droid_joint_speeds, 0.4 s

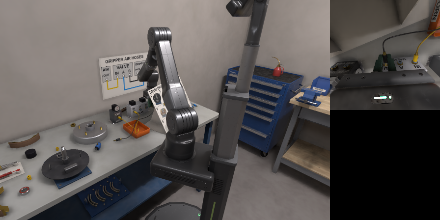R joints 45 46 85 2 45 162, 396 -418 944, 7 -4 -100, 46 89 0, 13. Torso joints 527. Base. Camera -117 801 1568, 28 -85 -45, -94 -33 4

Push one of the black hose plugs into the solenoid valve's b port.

[0.01, 0.15, -0.02, 0.00, -0.10, 0.01, 1.00, 0.000, 0.000, 0.000, 0.000]
